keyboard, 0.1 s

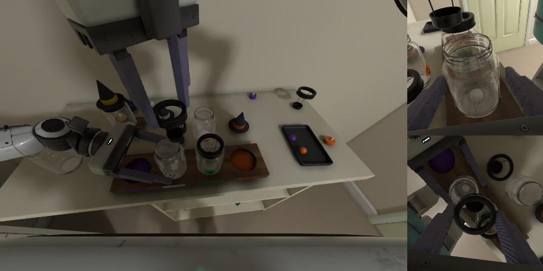R -65 170 194, 0 100 0, 67 0 74, 65. L -88 339 174, 92 38 -7, -7 -1 -100, 97. Base. Head 0 52. Camera 1308, 0 79 61, 100 0 0

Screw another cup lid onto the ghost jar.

R> a6 f1 s5 q5 x10 L> d1
